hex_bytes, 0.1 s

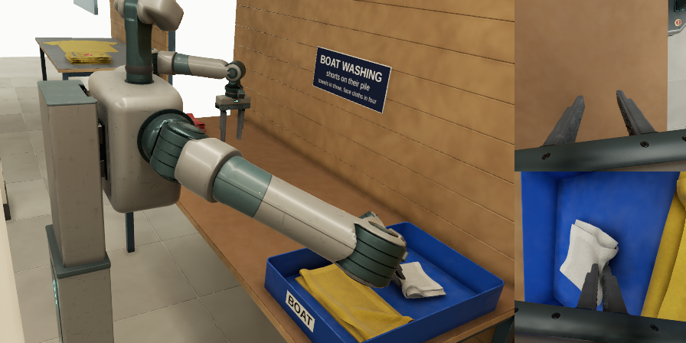R 465 769 1081, 55 78 31, -68 63 -38, 8. L -56 601 1706, 0 100 0, -87 0 -49, 59. Base. Camera 1611, 3 40 92, 100 -8 0

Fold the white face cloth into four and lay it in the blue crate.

80C83E7FB8208167EFF5F800800800800800800897800800800
